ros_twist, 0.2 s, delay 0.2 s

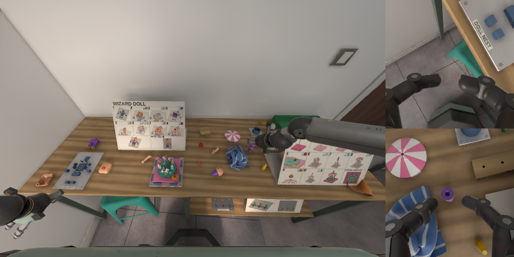R 571 -353 110, 56 -10 -82, -17 -99 0, 31, tips 0 -25 145, 23 103 129, 0 24 146, -23 101 130. L 275 598 72, 26 36 -89, 82 -58 1, 20, tips 0 20 129, 23 -103 129, 0 -18 130, -23 -103 129. Base. Head 0 46. Camera 133 1 677, 69 0 -72, 0 -100 0

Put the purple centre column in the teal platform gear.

right_twist: {linear: {x: 0.044, y: -0.003, z: -0.048}, angular: {x: 0.04, y: 0.00, z: -0.04}}
right_gripper: {position: 0.031}
right_thumb: {thumb_x: 0.000, thumb_y: 0.000, thumb_z: 0.000}
right_index: {index_x: 0.000, index_y: 0.000, index_z: 0.000}
right_middle: {middle_x: 0.000, middle_y: 0.000, middle_z: 0.000}
right_ring: {ring_x: 0.000, ring_y: 0.000, ring_z: 0.000}
left_twist: {linear: {x: 0.000, y: 0.000, z: 0.000}, angular: {x: 0.00, y: 0.00, z: 0.00}}
left_gripper: {position: 0.021}
left_thumb: {thumb_x: 0.000, thumb_y: 0.000, thumb_z: 0.000}
left_index: {index_x: 0.000, index_y: 0.000, index_z: 0.000}
left_middle: {middle_x: 0.000, middle_y: 0.000, middle_z: 0.000}
left_ring: {ring_x: 0.000, ring_y: 0.000, ring_z: 0.000}
cmd_vel: {linear: {x: 0.000, y: 0.000}, angular: {z: 0.00}}
head: {pan: 0.00, tilt: 0.00}
